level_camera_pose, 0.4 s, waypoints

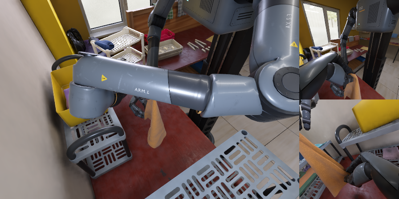R -36 560 399, 56 41 -72, -81 9 -58, 0, tips 17 36 124, 24 51 125, 6 50 125, -13 47 121. L -19 361 342, 61 78 16, 9 13 -99, 0, tips 15 -39 124, 24 -52 126, 6 -45 123, -13 -47 121. Base. Camera 743, -2 75 66, 100 3 0
R491640350556541428419509442000t500500500i500500500m500500500r500500500 L495590335561578516509513401000t500500500i500500500m500500500r500500500 B500500500

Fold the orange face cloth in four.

R492641349556541428419509442000t502523491i499486494m500493496 Lt504479492i499515494m500502499
